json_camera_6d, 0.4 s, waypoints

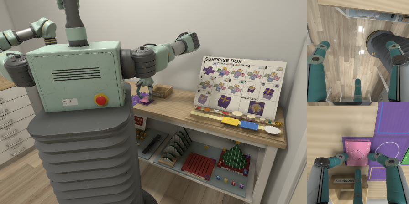R -40 -34 1190, 5 88 47, -50 -39 78, 52, tips 0 -35 146, 30 19 146, -28 16 146. L -552 -183 1074, 5 90 44, 99 -8 6, 142, tips 0 82 147, 71 -41 147, -71 -41 147. Base. Camera 1342, -4 -90 -44
{"right": {"position": [-0.040, -0.034, 1.190], "rotation": [-0.865, 0.276, -0.420, -0.500, -0.386, 0.775], "gripper": 0.052, "thumb": [0.000, -0.035, 0.146], "index": [0.030, 0.019, 0.146], "middle": [-0.028, 0.016, 0.146]}, "left": {"position": [-0.552, -0.183, 1.074], "rotation": [-0.094, -0.436, 0.895, 0.995, -0.082, 0.064], "gripper": 0.142, "thumb": [0.000, 0.082, 0.147], "index": [0.071, -0.041, 0.147], "middle": [-0.071, -0.041, 0.147]}, "base": [0.000, 0.000, 0.000]}

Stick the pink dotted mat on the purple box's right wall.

{"right": {"position": [-0.039, -0.023, 1.195], "rotation": [-0.860, 0.278, -0.427, -0.507, -0.384, 0.772], "gripper": 0.049, "thumb": [0.000, -0.033, 0.146], "index": [0.028, 0.016, 0.146], "middle": [-0.028, 0.016, 0.146]}, "left": {"position": [-0.551, -0.183, 1.073], "rotation": [-0.094, -0.436, 0.895, 0.995, -0.082, 0.064], "gripper": 0.142, "thumb": [0.000, 0.082, 0.147], "index": [0.071, -0.041, 0.147], "middle": [-0.071, -0.041, 0.147]}, "base": [0.000, 0.001, 0.001]}
